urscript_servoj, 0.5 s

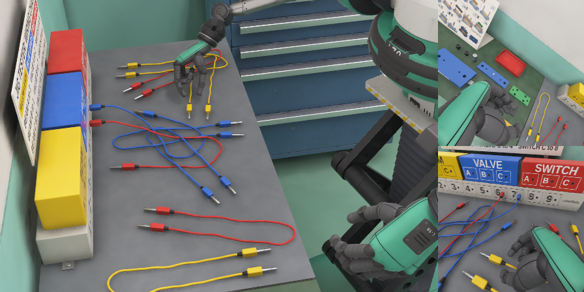R joints -40 49 36 91 105 -44 -15, 338 -517 39, 16 53 -83, 94 -33 -3, 14, tips 15 26 124, 15 67 125, 6 44 74, -10 40 66, -21 39 59. L joints 53 112 -52 127 119 -35 63, 421 304 318, 14 -81 -57, -81 -42 40, 25, tips 15 -26 124, 21 -67 126, 4 -67 125, -12 -68 122, -27 -69 109. Torso joints 271. Base. Camera 804 769 939, -30 -72 -62, -91 41 -3
servoj([-0.7055, 0.8540, 0.6201, 1.5852, 1.8263, -0.7631, -0.2663]) # right
rq_move(218) # right
set_thumb([0.015, 0.026, 0.124]) # right
set_index([0.015, 0.067, 0.125]) # right
set_middle([0.006, 0.044, 0.074]) # right
set_ring([-0.010, 0.040, 0.066]) # right
set_little([-0.021, 0.039, 0.059]) # right
servoj([0.9264, 1.9582, -0.9083, 2.2122, 2.0717, -0.6188, 1.1043]) # left
rq_move(188) # left
set_thumb([0.015, -0.026, 0.124]) # left
set_index([0.021, -0.067, 0.126]) # left
set_middle([0.004, -0.067, 0.125]) # left
set_ring([-0.012, -0.068, 0.122]) # left
set_little([-0.027, -0.069, 0.109]) # left
set_torso([0.271])
set_base([0.000, 0.000, 0.0000])

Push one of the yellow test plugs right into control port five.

servoj([-0.7032, 0.8575, 0.5998, 1.6018, 1.8064, -0.7332, -0.2329]) # right
set_thumb([0.015, 0.027, 0.124]) # right
set_middle([0.006, 0.043, 0.074]) # right
set_ring([-0.010, 0.040, 0.065]) # right
set_little([-0.022, 0.039, 0.060]) # right
rq_move(187) # left
set_little([-0.027, -0.070, 0.109]) # left
set_base([0.000, 0.000, 0.0003])
